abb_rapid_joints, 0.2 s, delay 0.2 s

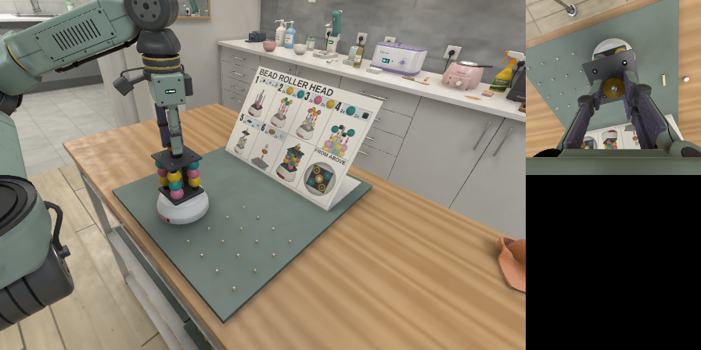R joints -78 107 54 118 55 111 153, 548 79 200, 0 0 -100, 44 90 0, 29. Torso joints 602. Base. Camera 241 -349 470, 69 44 -57, 57 -82 6
MoveAbsJ [-77.6,107.3,53.7,118.0,55.4,111.0,153.3], vmax, fine, tool0;
g_MoveTo 28.8;
Set_torso [602.4];
Set_base [0.0,0.0,0.0];

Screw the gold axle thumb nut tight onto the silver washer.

g_MoveTo 42.0;
Set_base [-0.1,0.0,0.0];
